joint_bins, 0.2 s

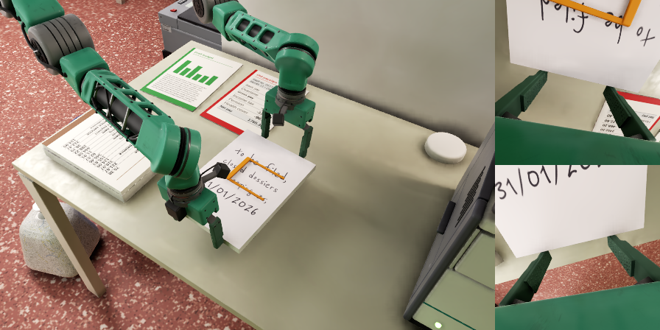R joints -5 30 21 40 149 111 45, 602 -158 85, -2 9 -100, 97 24 0, 104. L joints -7 9 23 68 142 122 70, 523 153 84, 2 -8 -100, -97 -25 0, 104. Torso joints 488. Base. Camera 1053 -380 801, -54 42 -73, 62 79 0

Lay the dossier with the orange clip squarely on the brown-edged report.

128 129 127 127 128 127 128 255 128 129 128 127 128 128 128 255 128 88 117 115
